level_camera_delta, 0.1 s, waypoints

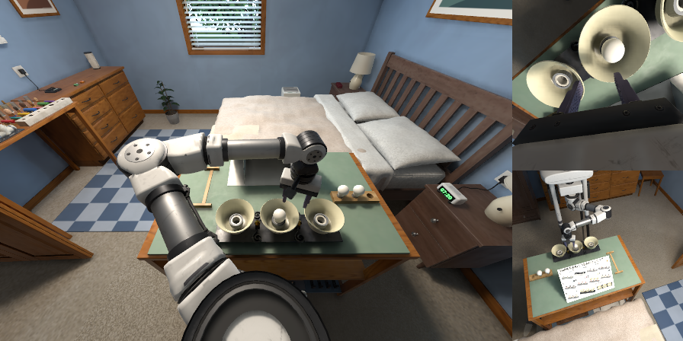R 131 478 334, 0 100 0, -94 0 33, 58. Base. Head 0 45. Camera 658, 0 71 71, 100 0 0

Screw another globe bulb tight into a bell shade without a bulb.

R582494532500427500500 B500500500 E499499
